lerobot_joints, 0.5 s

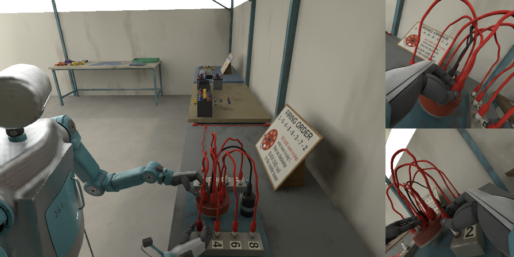R joints 17 17 -31 97 -31 0 127, 550 -29 87, 38 92 -8, 91 -35 23, 11, tips 18 34 124, 22 61 126, 3 59 126. L joints 18 12 -17 110 13 -37 75, 588 94 115, 49 -80 -34, -87 -49 -10, 11, tips 17 -33 124, 22 -60 126, 4 -57 125. Torso joints 266. Base. Camera 456 -593 699, 13 90 -41, 99 -15 -2
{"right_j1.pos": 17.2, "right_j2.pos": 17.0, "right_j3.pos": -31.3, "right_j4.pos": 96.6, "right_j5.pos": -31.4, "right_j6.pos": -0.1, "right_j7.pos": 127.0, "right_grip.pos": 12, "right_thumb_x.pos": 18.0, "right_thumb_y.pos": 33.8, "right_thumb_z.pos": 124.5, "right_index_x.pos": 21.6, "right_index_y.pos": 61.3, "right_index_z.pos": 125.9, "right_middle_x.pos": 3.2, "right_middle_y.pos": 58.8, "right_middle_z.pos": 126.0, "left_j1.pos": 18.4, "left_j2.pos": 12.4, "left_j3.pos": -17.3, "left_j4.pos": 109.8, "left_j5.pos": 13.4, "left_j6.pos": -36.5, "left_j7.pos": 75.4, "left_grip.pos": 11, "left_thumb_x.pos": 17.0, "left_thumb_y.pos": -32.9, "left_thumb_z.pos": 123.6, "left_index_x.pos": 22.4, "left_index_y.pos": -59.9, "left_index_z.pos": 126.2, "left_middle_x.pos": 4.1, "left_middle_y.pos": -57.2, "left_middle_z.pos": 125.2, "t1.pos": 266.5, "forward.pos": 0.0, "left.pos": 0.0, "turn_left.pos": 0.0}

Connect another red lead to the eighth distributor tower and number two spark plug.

{"right_j1.pos": 17.1, "right_j2.pos": 17.0, "right_j3.pos": -31.1, "right_j4.pos": 96.5, "right_j5.pos": -31.4, "right_j6.pos": 0.1, "right_j7.pos": 127.0, "right_grip.pos": 17, "right_thumb_x.pos": 17.9, "right_thumb_y.pos": 30.9, "right_thumb_z.pos": 124.8, "right_index_x.pos": 21.6, "right_index_y.pos": 63.3, "right_index_z.pos": 125.8, "right_middle_x.pos": 3.1, "right_middle_y.pos": 60.9, "right_middle_z.pos": 126.0, "left_j1.pos": 18.2, "left_j2.pos": 12.7, "left_j3.pos": -17.3, "left_j4.pos": 109.8, "left_j5.pos": 13.7, "left_j6.pos": -36.1, "left_j7.pos": 75.4, "left_grip.pos": 16, "left_thumb_x.pos": 16.5, "left_thumb_y.pos": -30.6, "left_thumb_z.pos": 124.0, "left_index_x.pos": 21.9, "left_index_y.pos": -63.0, "left_index_z.pos": 126.6, "left_middle_x.pos": 3.2, "left_middle_y.pos": -59.1, "left_middle_z.pos": 125.4, "t1.pos": 266.9, "forward.pos": 0.0, "left.pos": 0.0, "turn_left.pos": 0.0}
